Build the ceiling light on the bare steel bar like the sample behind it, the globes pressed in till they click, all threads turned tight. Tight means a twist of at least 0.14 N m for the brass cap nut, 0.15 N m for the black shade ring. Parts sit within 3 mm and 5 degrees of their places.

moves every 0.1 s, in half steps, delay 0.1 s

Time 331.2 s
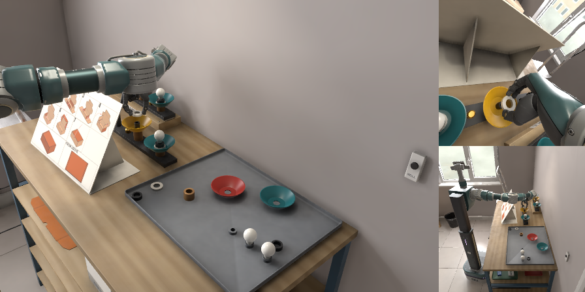C531 R433660577500600500400500494031t515519625i524564626m507566625r490542559l478541554e450596503

hold
R498500493
hold
hold
hold
R501506493506500506500
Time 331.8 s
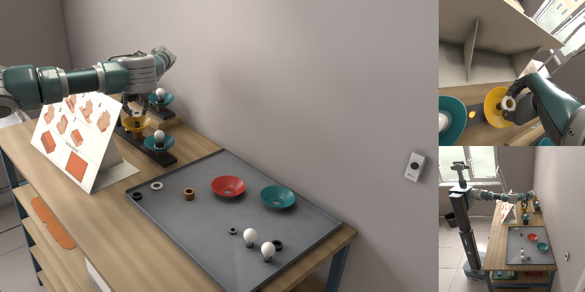C531 R433660576500600500400500494031t515519625i524564626m507566625r490542559l478541554e450596502

R501516490512500511500
R504526487514500517500
R504532487517500519500
R503528491513502513500
R499520496t502507499i499497499r500500501
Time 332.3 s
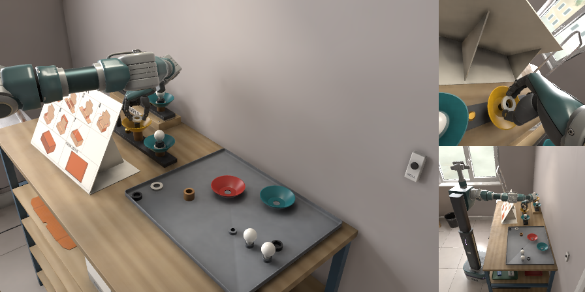C531 R433666575489599509401490493031t515519625i524564626m507566625r490542559l478541554e452593500

R493512499
R492506500
R492502503497500497500
R493502502494498494500
R493504502487498485500
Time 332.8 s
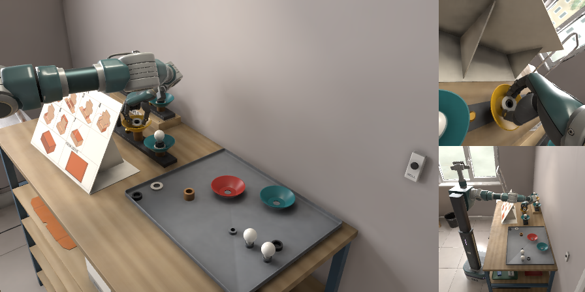C531 R432669576488599511401489494031t516519625i524563626m507566625r490542560l478541554e451595501

R490504502481500479500
R494506500486500483500
R497508497494500492500t499508499r500500499
Rt499509499i499497499l500500499
Rt499507499i499498499
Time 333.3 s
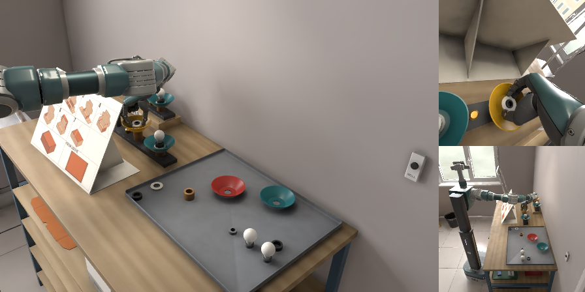C531 R432671576500600500400500494031t516518625i524563626m507566625r490542560l478541554e449599504

hold
Rl501500501
R499500496i500498500r500500501
R499504496
R499506496t500505499m500498499
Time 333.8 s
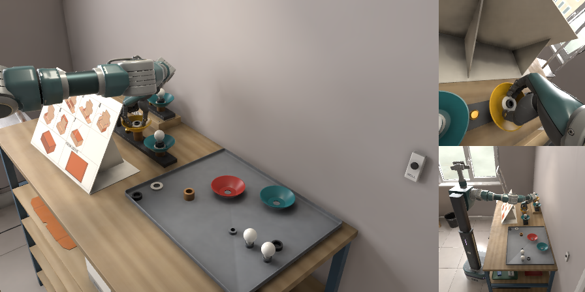C531 R432671576500600500400500494031t515519625i523563625m507566625r490542559l479541554e449599504

R500504497t500502500i500499500m500499500r500500499
Rt500499500i500501500m500501500l500500499
R503498497t500499500i500502499m500501500
R504498496t500498500i500503500m500502500
R504498496t500497500i500503500m500503500
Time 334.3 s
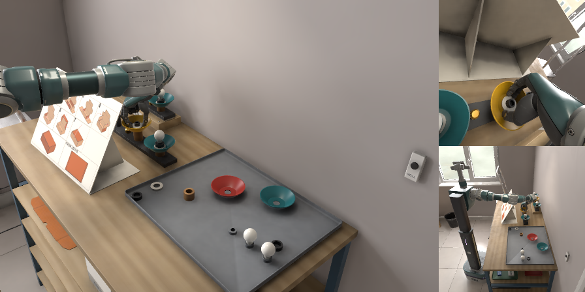C531 R433673576500600500400500494033t515518625i524564625m507567626r490542559l479541553e449600504

R503498497t500494500i500507500m500507500r500500501l500500501
Rt500493500i500510500m500508500r500498503l500498502
Rm500508500l501498503
Rt500493500m499508500r500498503l501498503
Rt500492500m499507500r500500502l500500502
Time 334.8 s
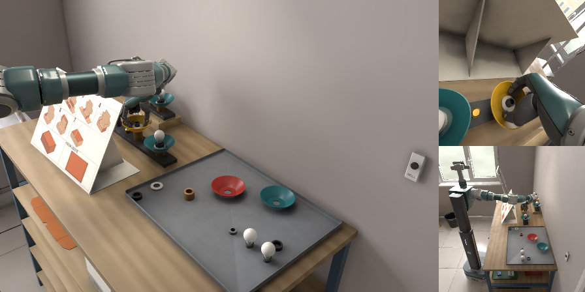C531 R433672576500600500400500494041t515517624i524574625m507572625r491540561l479539555e449600504

Ri500502500m499507500r500500502l500500502
Rt500491500i500502500r500500502
R500494497t500490500i500502500m500506501l500500502
R501480496r499500502
R506460491t500494500m500505501r499501502
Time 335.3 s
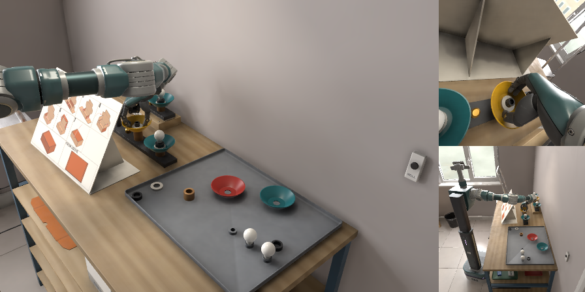C531 R433671576500600500400500494049t515513624i524577625m506578625r491539564l479539559e449599504

R511442488500502500500t501509500i500497500m500497500r500501501
R534440477500506500500t502533495i499487498m500485497r500501498l501501498
R563454464500512500500t500502500i500499500m500499500r500500499l501500499
R585468452500514500500t499498500m500500501r500500501l500500501
R594478446500516500500t499488502
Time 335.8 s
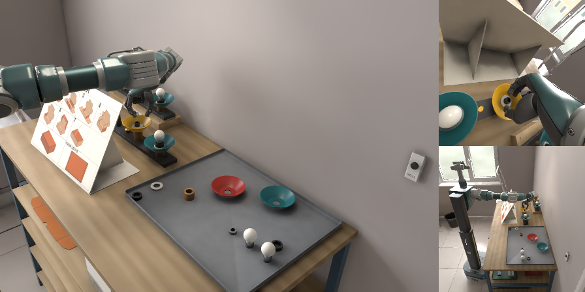C531 R441660572500600500400500498026t516529622i523569624m506571624r490540564l479539558e452590499

R595486445500518500500t500497501e511474474
R594492440500518500500
R582496429500520500500
R566498411499522499500
R545498399499526499500
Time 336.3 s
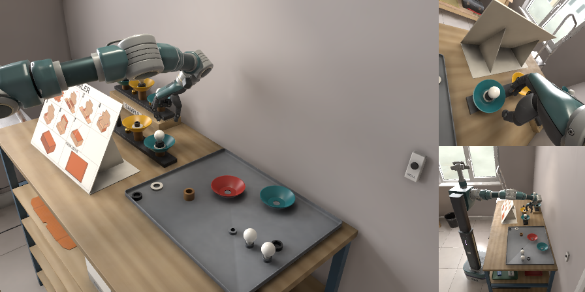C531 R466657557500600500401500515043t515518625i524575625m506576626r490540566l478539560e455579490

R528498391500526500500
R518508392500526500500
R512520401500524500500
R496534412500522500500e503484445
R472544423500518500500e502490449
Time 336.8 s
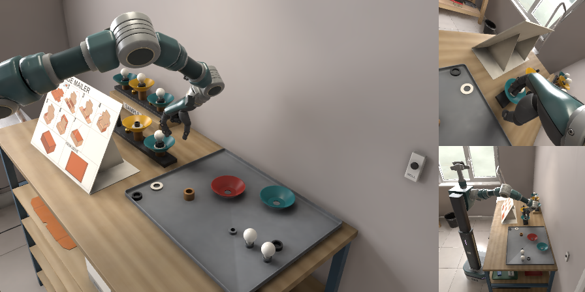C531 R474659530500600500407500537043t515518625i524575625m506576626r490540566l478539560e456564473

R448548425499516499500e501490453
R434548425499514499500
R427546426500514500500
R427546426500514500500
R432544432500514500500
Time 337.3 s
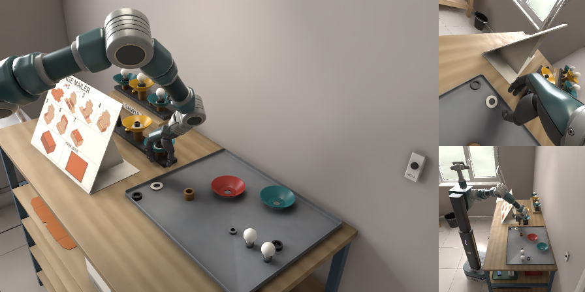C531 R462671510500600500414500551043t515518625i524575625m506576626r490540566l478539560e455560458

R439540436499514501500
R452530451499510501500
R467520468500506500500
R481508485
hold
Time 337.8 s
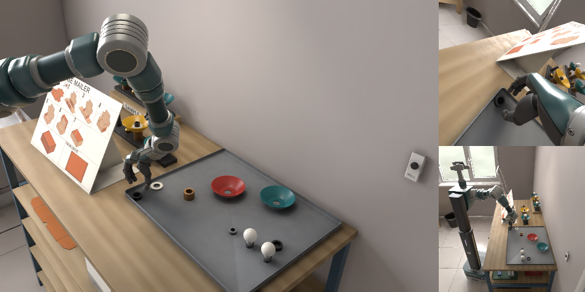C531 R448681495500600501419499559043t515518625i524575625m506576626r490540566l478539560e455561449

hold
hold
hold
hold
R497500503
R496500504
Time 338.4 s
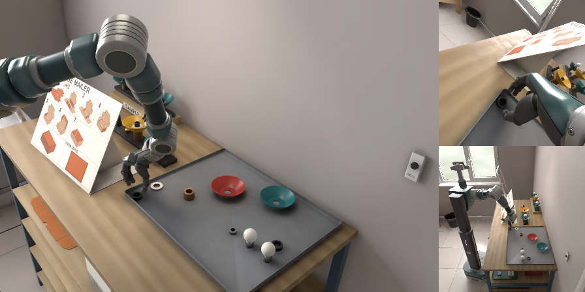C531 R447681494500600501420500559043t515518625i524575625m506576626r490540566l478539560e455560448

R496500504
hold
hold
hold
R496504499499508499500t500504499i500499500m500498499
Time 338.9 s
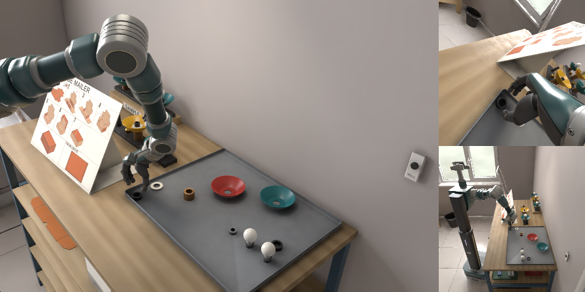C531 R447681495500600501420500559043t515518625i524575625m506576626r490540566l478539560e455561449

R496508499499516499500t501513498i500495499m500494498r500500498l501500498
R496514496500522500500t500505499i500498500m500497499r500500499l501500500
R494520494500526500500t501512498i499494499m500494499r500500498l500501498
R494528494500522500500t499494501i500501501m500502501r500500501l500500501
R494532497500514500500
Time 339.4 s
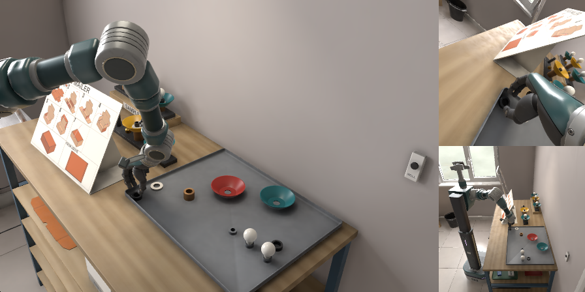C531 R446685494500600500431500572027t516528623i523571625m506570624r490540565l479539558e455563445

R497528500
R499520501t500501500i500497500m500497500
Rt500505500i500494500m500495500
R497502500i500494500
Rt500504500m500496500
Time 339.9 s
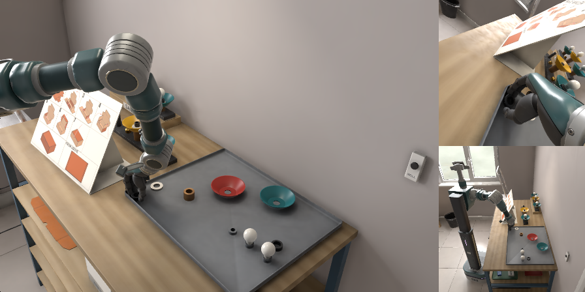C531 R446690494500600500434500575030t515525624i524569626m506569625r490540566l479539560e457568444

Rt501510498i500494499m500496499r500500499l500500499
Rt502524492i499488496m500489496r500500497l500500498
Rt504533487i498483494m500485494l501500497
Rt503527490i498486495m500487494r500500497
Rt503524492i498487496m499487495r500500497l501501497
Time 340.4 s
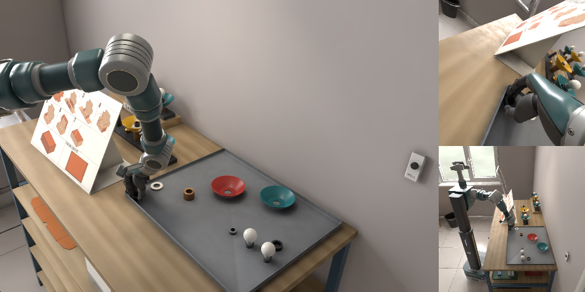C531 R446690494500600500434500575022t515529623i524565625m506567625r490540563l479539557e457569444

Rt502518495i498490498m499490497r500500497
R496488501t502513496i498493498m500493498r500500497l500500498
R499474501t502510498i499495499m500495499r500500497l500500498e494484494
R507456507t502507499i499496499m500496499l500500498
R519442518t501505499i499497499m500497499r500501498l500501498
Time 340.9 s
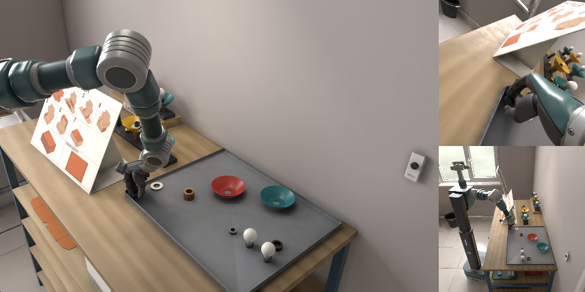C531 R447685494500600500434500575024t515528624i524565625m506567625r490540559l479540553e455564443

R540438533500502500500t501504499i499498499m500498499
R557440547t500503499i500499499r499502500l500501500
R569444553500504500500i500499500m500499500r499501501l500500501
R572446555t500506498i500497499m500497499r500500502l500500502
R572450555500504500500t501512497i499494499m500495498r500500501l500500501
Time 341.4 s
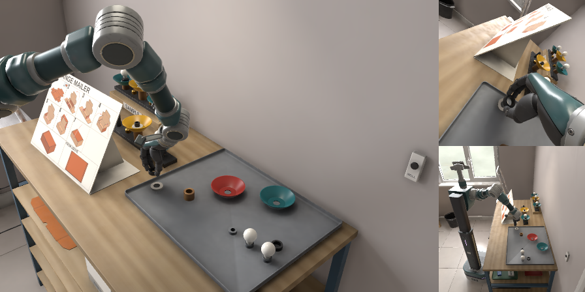C531 R461671504500600500435500576025t515527624i524566625m506568625r490542559l478541553e453556449

R573452557t501516496i499492498m500492497r500501499l500501499
R575456558t502519495i498491498m500490497r500501498
R575458558501504499500t502519494i498490497r500501498l500501498e511522541
R567466554t502516495i499492497m500491497r500501498e512528539
R559472546t501512497i499494498m500494498l500500499e512530539
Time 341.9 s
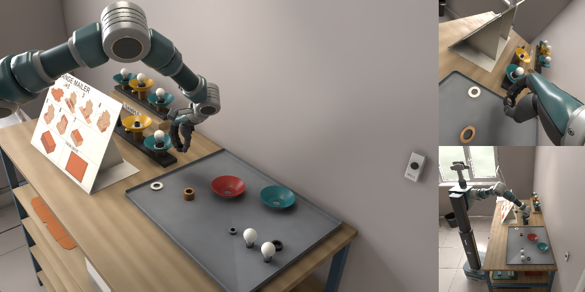C531 R481659519500600500437500578023t515528624i523565625m506567625r490542558l478542552e454557460

R542480532500502500500t501509498i499495499m500495498
R524486521t501508498i499496499m500496498r500500499
R510492510t501508498
Rt501507499i500497500m500496499
Rt501508498i499496499
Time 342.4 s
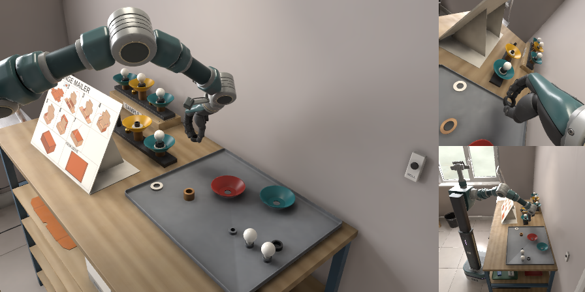C531 R489655526499600500438500578024t515527624i524565625m506567625r490543556l478541551e456561466

Rt501511498i499495499m500494499
Rt501507498i499496499m500496499 B500500501
Rt500506499i500498499m500497499l501500500 B500500508
Rt500504499m500498499r500500501l501500501 B500500522
Rt500503499i500499500r500499502l501499502 B500500539
